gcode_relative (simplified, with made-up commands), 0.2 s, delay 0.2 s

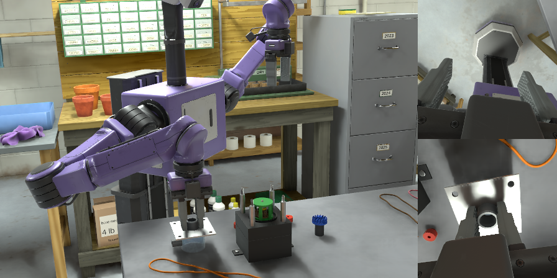R 328 -373 63, 0 0 -100, -72 -69 0, 28. L 324 153 322, 0 0 -100, 0 -100 0, 94. Base. Camera 920 -1253 550, -50 82 -26, 86 51 -4

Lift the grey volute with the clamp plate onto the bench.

T1 G91 G1 X0.1 Y-0.1 Z0.7 A0.0 B0.0 C0.0 S43.7
